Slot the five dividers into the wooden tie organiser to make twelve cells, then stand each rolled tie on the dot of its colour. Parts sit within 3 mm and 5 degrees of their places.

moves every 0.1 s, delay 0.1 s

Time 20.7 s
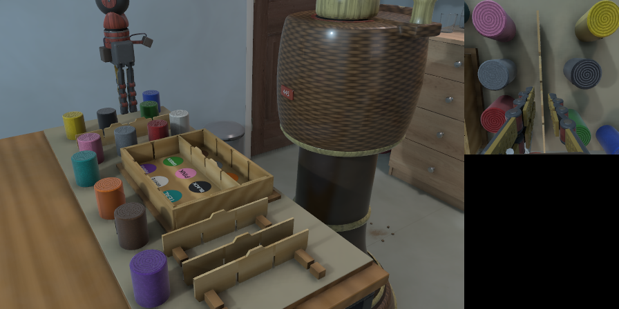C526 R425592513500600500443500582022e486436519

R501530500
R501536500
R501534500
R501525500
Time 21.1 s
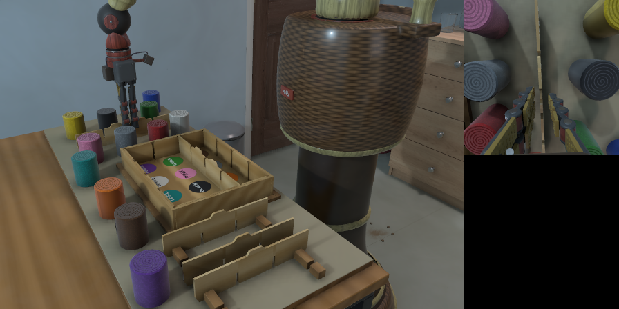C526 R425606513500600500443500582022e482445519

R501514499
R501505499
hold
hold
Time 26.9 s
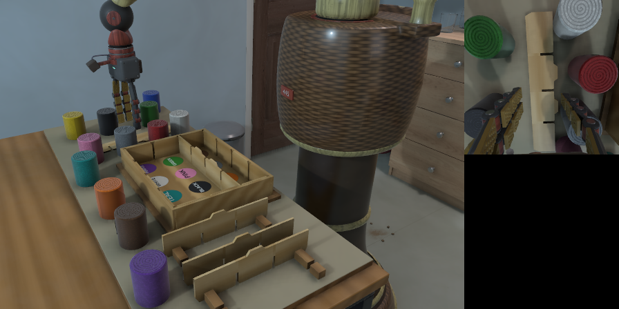C526 R428602510500600500564500423064e483442517

R501508500
R502504500
hold
hold
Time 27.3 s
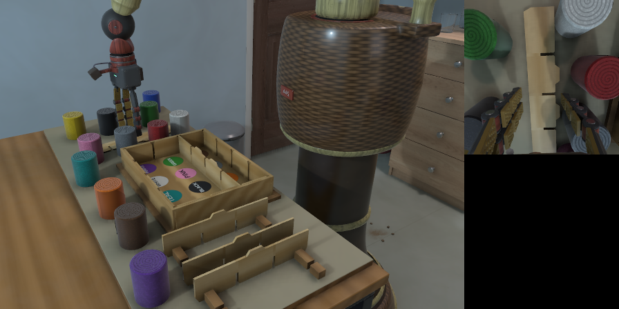C526 R428607510500600500564500423064e482447517

hold
hold
R500501500
R500504500
R501507500500501500500
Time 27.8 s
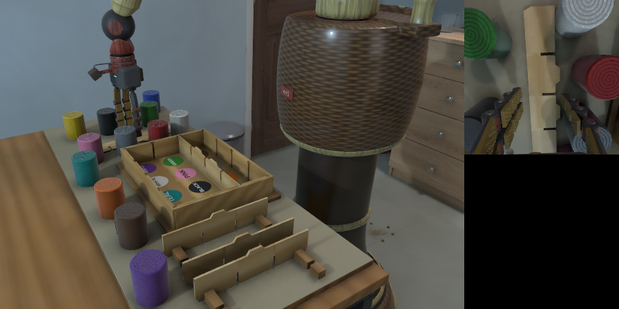C526 R428607510500600500564500423064e482447517

R501508499
R502509500
R501508500
R501504500
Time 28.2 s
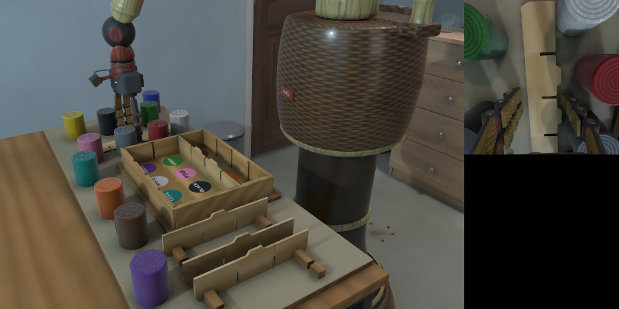C526 R428611510500600500563500422064e480450517

R501501499
hold
hold
hold
R501499500500500500480
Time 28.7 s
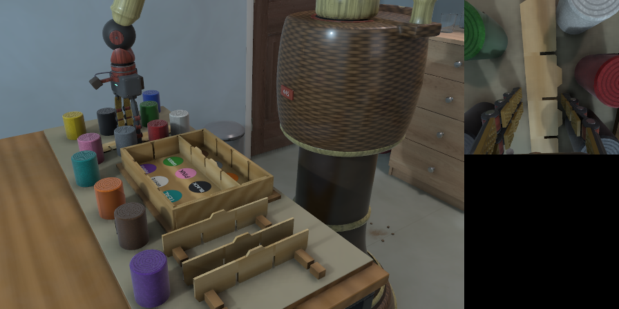C526 R428613510500600500563500422064e480452517

hold
hold
hold
hold
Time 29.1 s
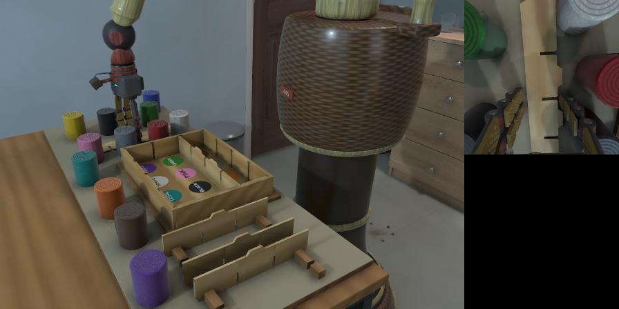C526 R427613510500600500563500422055e480452517

hold
hold
hold
R501495501500500500493
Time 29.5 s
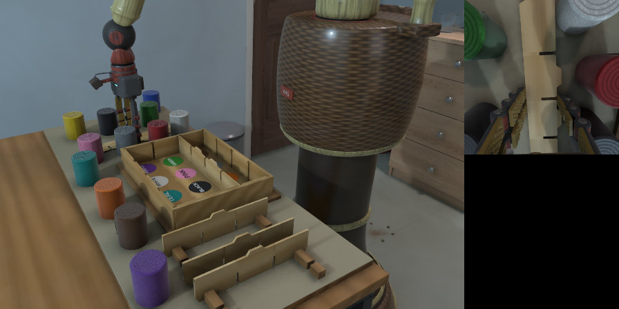C526 R428613510500600500563500422049e480452517

R499491503500500500504
R498483504
R498476504
R499469502
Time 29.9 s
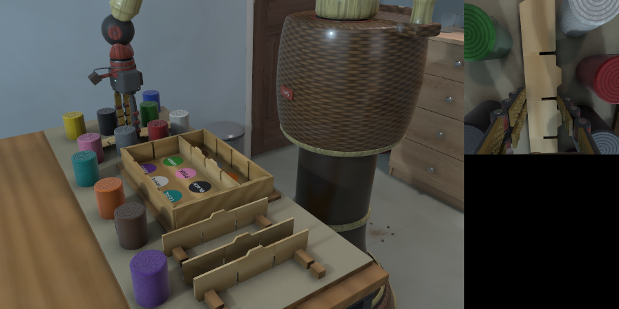C526 R427609512500600500563500422049e480450518

R501466501
R501465499
R501465499
R504471496500496500500
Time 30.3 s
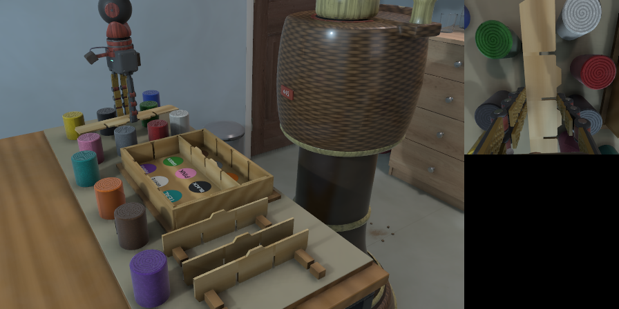C526 R426595512499600500563500422049e485439518

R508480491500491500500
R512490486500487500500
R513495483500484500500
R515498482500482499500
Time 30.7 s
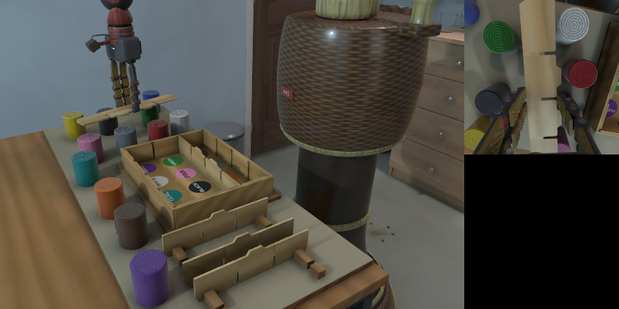C526 R430588508499600500573500432049e489432517

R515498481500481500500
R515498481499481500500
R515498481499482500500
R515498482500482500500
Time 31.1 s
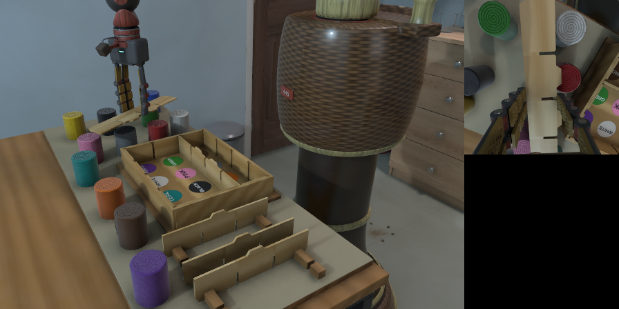C526 R435588500499600499589500455049e492430512

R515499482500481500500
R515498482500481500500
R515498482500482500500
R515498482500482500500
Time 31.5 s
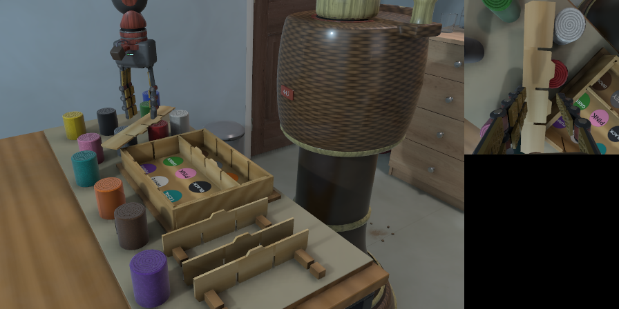C526 R442588493499600500598501480048e494429507

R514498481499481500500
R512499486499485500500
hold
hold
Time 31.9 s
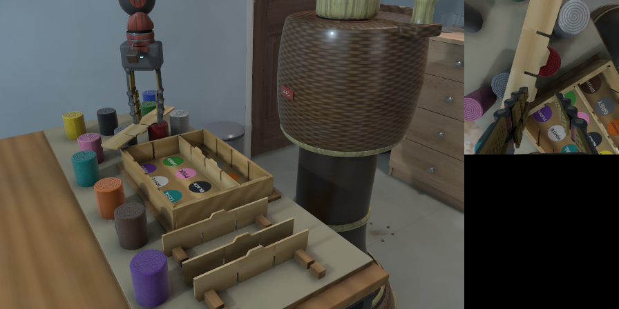C526 R447588486499600499600501504044e497427503

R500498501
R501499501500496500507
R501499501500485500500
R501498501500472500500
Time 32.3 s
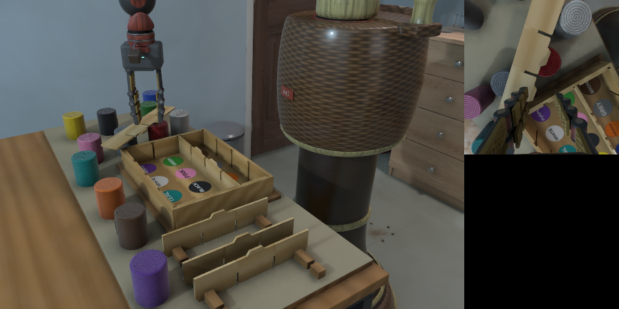C526 R447588486499600499600501508044e497427502

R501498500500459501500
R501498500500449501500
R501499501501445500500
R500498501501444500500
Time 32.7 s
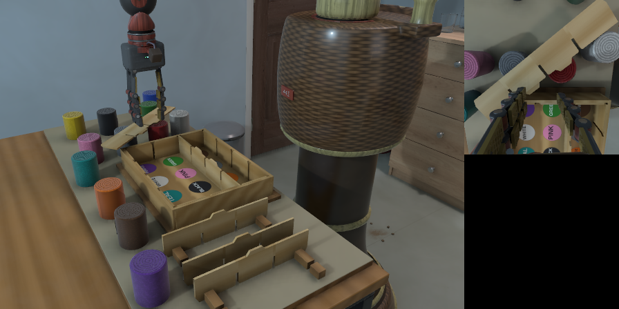C526 R447588486499600499576501565051e497427502

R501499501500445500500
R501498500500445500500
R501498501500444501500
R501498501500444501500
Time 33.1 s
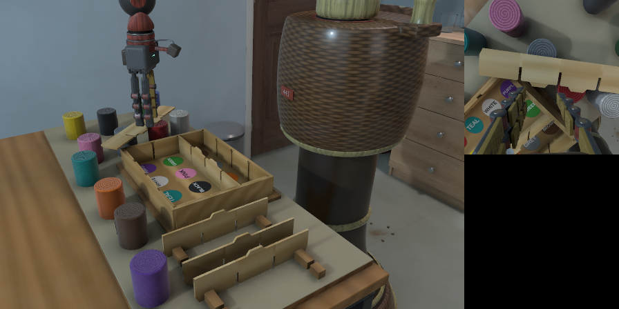C526 R447588486499600499506501600051e497427502

R501499501500445500500
R500499500501445500500
R500499500501445501500
R501498501500444501500
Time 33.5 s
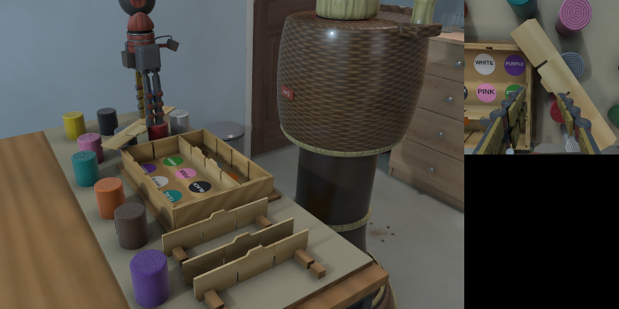C526 R447588486499600500432500573051e497428502

R502498501500444500500
R501498501500445500500
R501499500500445501500
R500499501500445501500
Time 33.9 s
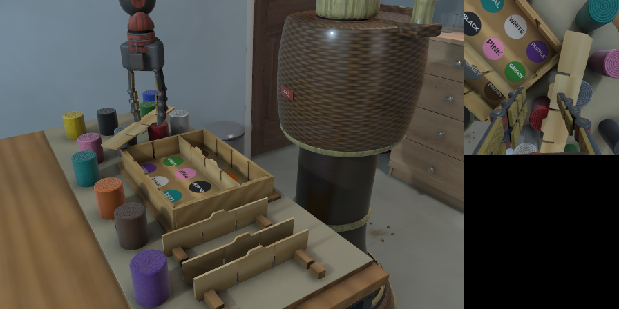C526 R447588486499600499400499501051e497427502

R501498501501444500500
R501498501501447500500
R501498500500456501500
R501498500502466501500
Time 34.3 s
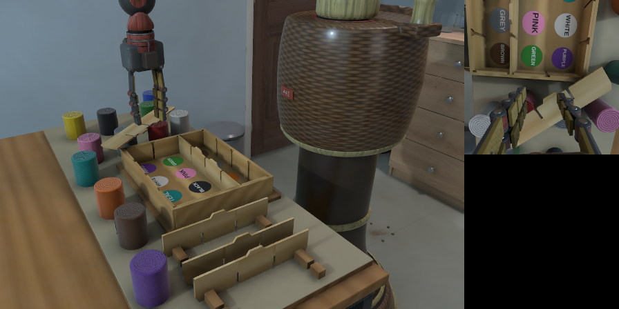C526 R447588486499600500428499431050e497427502

R502497500507476502500
R502496500511483503500
R502495500512486504500
R502495499512486504500
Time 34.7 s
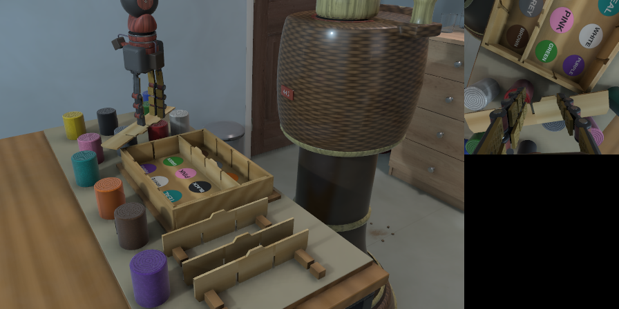C526 R447587486495599509455506411051e499427499

R502495500513486504500
R501495500513487504500
R502496501512487504500
R502496501512486504500
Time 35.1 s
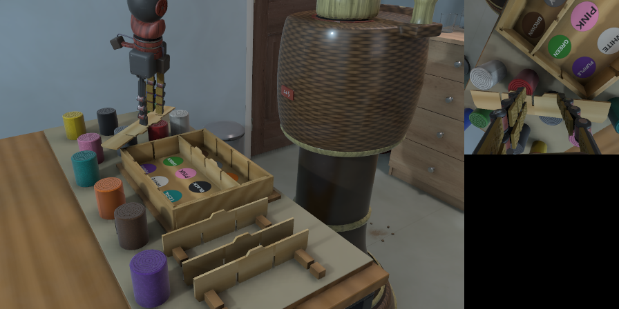C526 R448586485486596525472521406051e503428492

R502496501512486504500
R502497501513486504500
R502497501513486504500
R502498501512486504500
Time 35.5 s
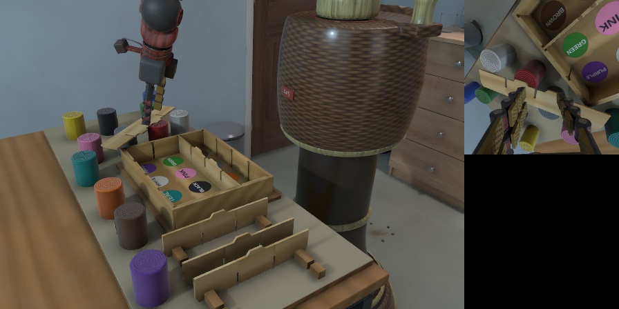C526 R448585485474589538490536407050e508430486

R502498501512486504500
R502499502512486504500
R502499502512486504500
R502499502512486504500
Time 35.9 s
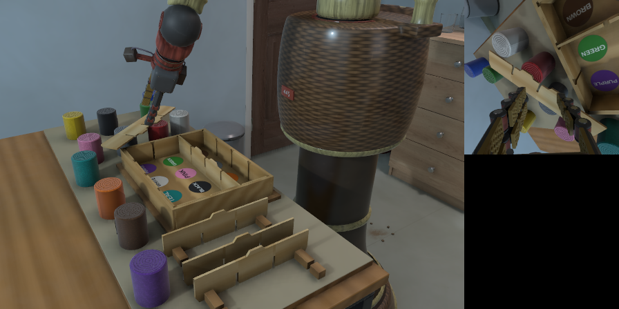C526 R449585485460580546506552415051e512434481

R503499502512486504500
R503500502512486504500
R503500502512486504500
R503501502512486504500
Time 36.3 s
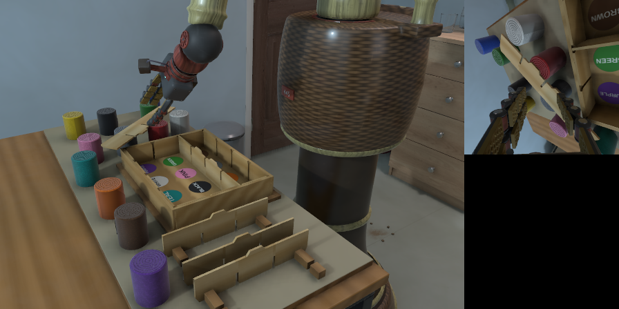C526 R450585486446568549519567428051e515439477

R502501503512486504500
R502501503512486504500
R502501503512486504500
R502502503512486504500
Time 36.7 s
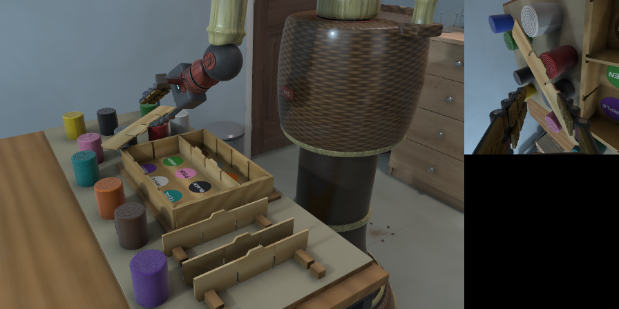C526 R450586487432556548528579446051e517445473

R502502503512486504500
R502502503512486504500
R502502504512486504500
R502502504512486504500
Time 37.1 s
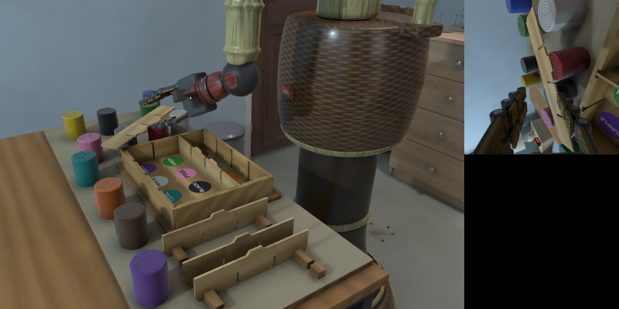C526 R451588487420544541532589467051e518453471

R502502503511488504500
R502501503509490503500
R501500502506492503500
R501500503504495502500
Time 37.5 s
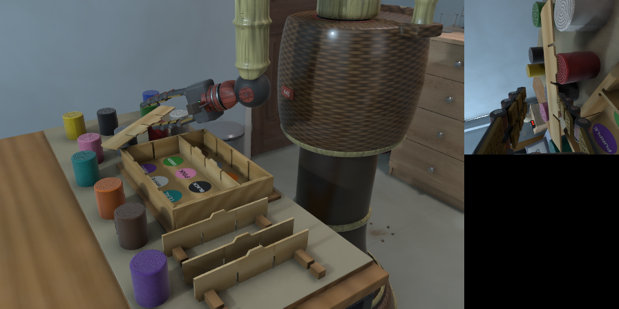C526 R451589488412534533531594486051e518460471

hold
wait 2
R501498501
hold
R500498503
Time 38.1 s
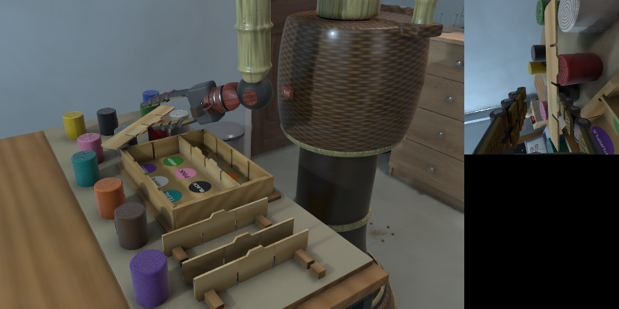C526 R452589488411532531530595489051e517463471

hold
hold
hold
R500501501
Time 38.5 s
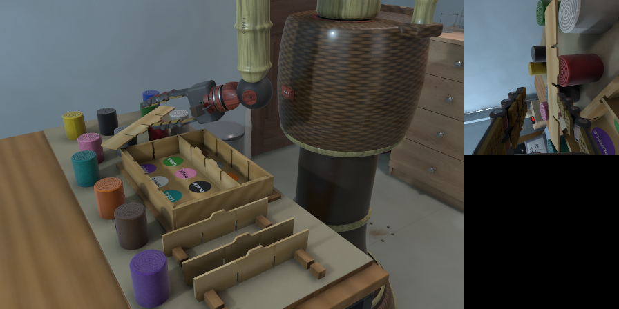C526 R451589489411532531530595489051e517462471

R499504502
R498508503500500499500
R496509503
R494508503
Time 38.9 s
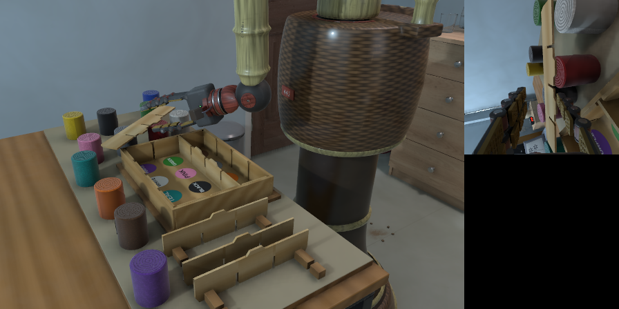C526 R451592489411533532531594489051e516464471

R492506505
R489504506
R488503506
R489503505
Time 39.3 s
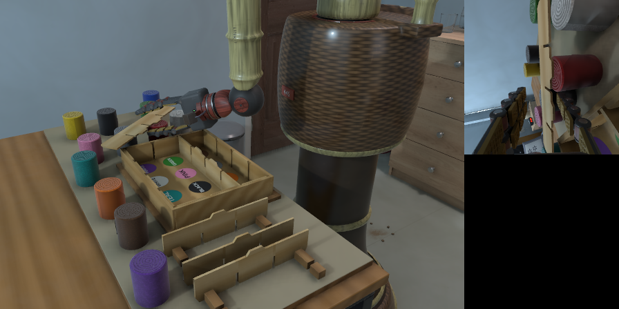C526 R446595491411533532531594489051e513467473

R490502505
R492501504
R495500503
hold
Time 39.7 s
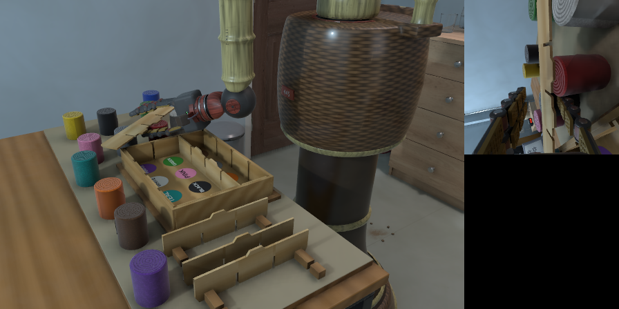C526 R442596492411533532531594489051e510469475

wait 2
R501499501500500500460
R501499501500500500460
R500498501500500500460
hold
R500498502499500500460
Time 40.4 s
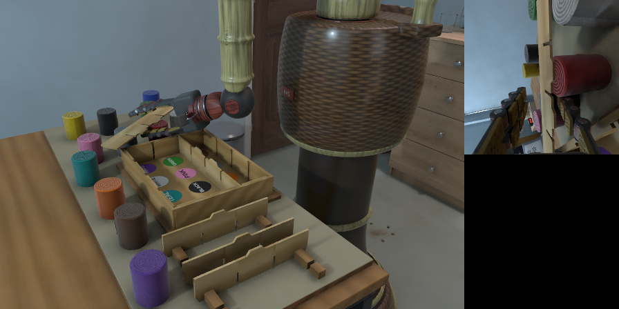C526 R442597492411533532531594489048e510469476

R501499502499500500460
R501499501500500500466
hold
hold
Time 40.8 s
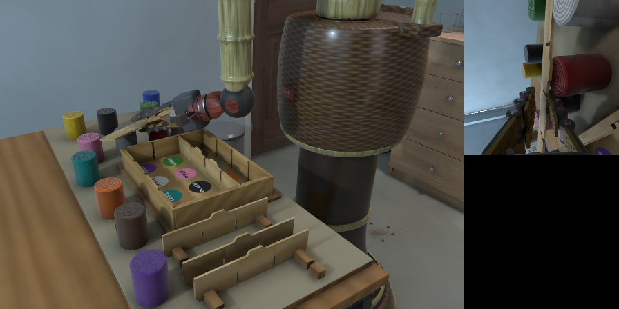C526 R442597492411533531531594489016e510469476

hold
hold
hold
hold
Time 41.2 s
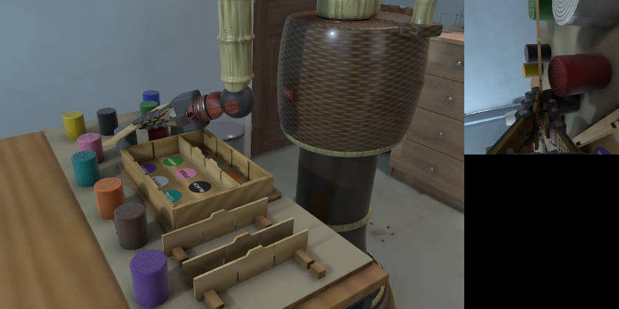C526 R442597492411533531531594489003e510469476

hold
R501496502
R501493502
R500489501
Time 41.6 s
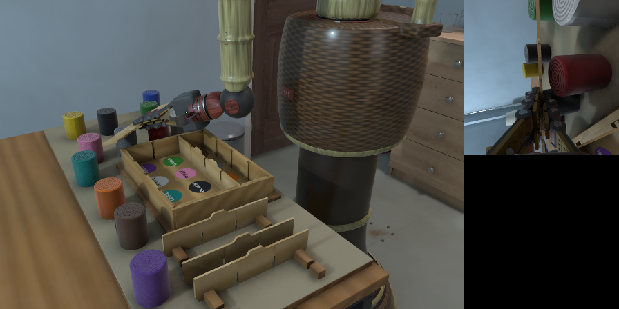C526 R442596492411533531531594489003e510469476

R500486501
R500487501
R501491501
R500495501
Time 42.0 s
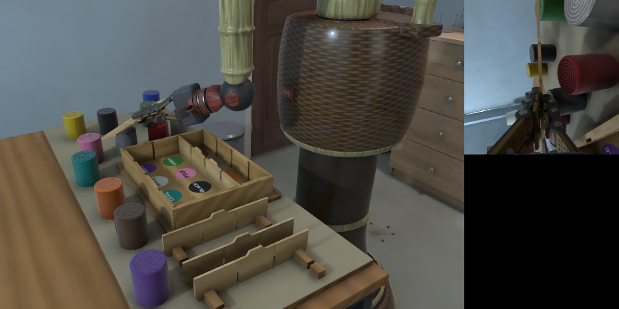C526 R442592492411533531532594489003e510465476

hold
hold
hold
R502498498499503499500
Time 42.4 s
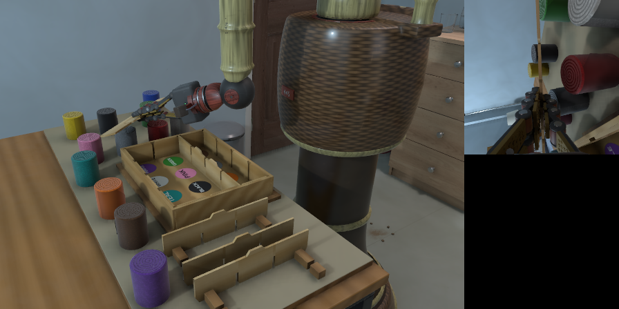C526 R442591492411533531531594489003e510464477

R502497495498507497500
R502496490498511494500
R503496487497514493500
R504496485496515492500
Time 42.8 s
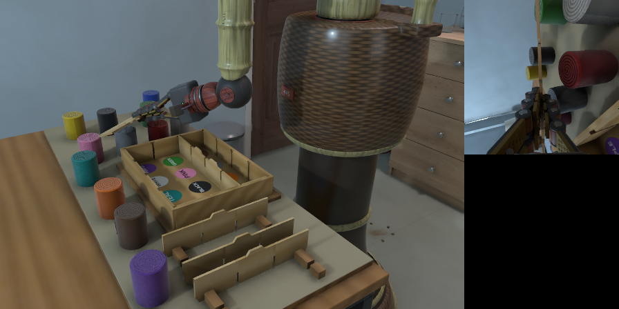C526 R443591490416537538534593485003e512461473

R504497485496516492500
R503496486495516492500
R503496487494516493500
R502495488494515493500
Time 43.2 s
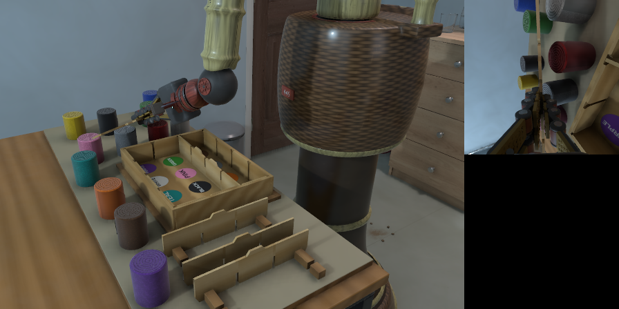C526 R444590483431548553539588472003e513455467

R502496488494515493500
R502496488494516494500
R503496489493516495500
R503496490493516495500
